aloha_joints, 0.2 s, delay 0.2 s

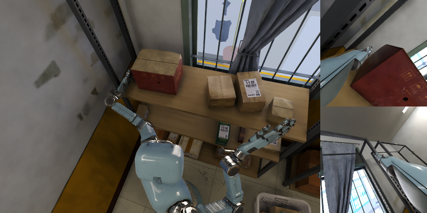R joints 45 15 -19 131 -15 -56 96, 509 18 774, 52 85 0, 67 -41 61, 54, tips 58 140 61, 29 204 87, 5 218 91, -19 206 88, -45 176 76. L joints 6 41 118 93 68 -104 37, 135 690 544, 90 -44 -2, -43 -90 6, 54, tips 57 -140 60, 29 -204 87, 5 -218 91, -19 -206 88, -45 -175 76. Torso joints 561. Camera 54 -220 1683, 9 49 -87, 90 -41 -14
[0.112, 0.723, 2.051, 1.619, 1.184, -1.822, 0.648, 0.50, 0.057, -0.140, 0.060, 0.029, -0.204, 0.087, 0.005, -0.218, 0.091, -0.019, -0.206, 0.088, -0.045, -0.175, 0.076, 0.789, 0.255, -0.330, 2.294, -0.259, -0.978, 1.677, 0.50, 0.058, 0.140, 0.061, 0.029, 0.204, 0.087, 0.005, 0.218, 0.091, -0.019, 0.206, 0.088, -0.045, 0.176, 0.076, 0.561]

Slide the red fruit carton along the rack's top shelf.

[0.111, 0.723, 2.051, 1.618, 1.184, -1.822, 0.647, 0.50, 0.057, -0.140, 0.060, 0.029, -0.203, 0.088, 0.005, -0.217, 0.092, -0.019, -0.206, 0.087, -0.045, -0.175, 0.076, 0.921, 0.261, -0.448, 2.236, -0.178, -0.875, 1.286, 0.51, 0.057, 0.140, 0.061, 0.029, 0.203, 0.088, 0.005, 0.217, 0.092, -0.019, 0.206, 0.087, -0.045, 0.176, 0.076, 0.561]
